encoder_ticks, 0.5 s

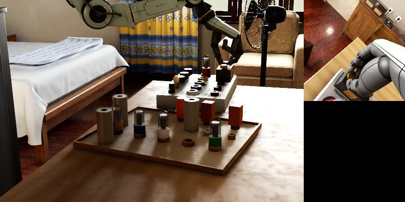R joints -33 30 74 -14 -69 22, 680 357 112, 0 0 -100, 98 20 0, 15, tips 20 38 148, 31 73 150, 7 72 149, -13 52 67. Torso joints 737. Camera 911 -1252 433, -29 91 -28, 95 30 -2
1674,2388,2885,1894,1264,2303,15,20,38,148,31,73,150,7,72,149,-13,52,67,737

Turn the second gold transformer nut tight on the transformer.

1615,2446,2786,1702,1162,2676,0,20,56,142,29,63,146,7,66,147,-13,52,67,738
